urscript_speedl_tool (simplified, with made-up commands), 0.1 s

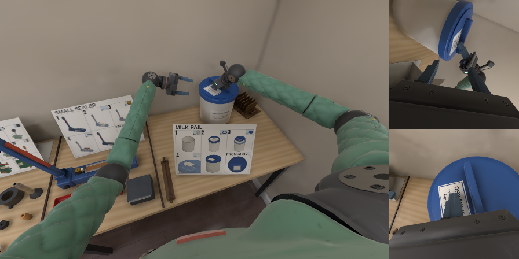R 114 593 820, -42 74 52, 78 0 63, 0. L -33 554 761, 93 33 18, 29 -93 24, 70. Base. Head -20 50. Camera 877, 0 77 63, 100 0 0

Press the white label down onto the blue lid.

right: speedl(in_tool([-0.007, -0.074, 0.004, 0.00, 0.00, 0.00]), a=5)
right: rq_move(255)
left: speedl(in_tool([-0.007, 0.003, -0.006, 0.00, 0.00, 0.00]), a=5)
left: rq_move(93)
set_base([0.000, 0.000, 0.00])
set_head([0.00, 0.00])
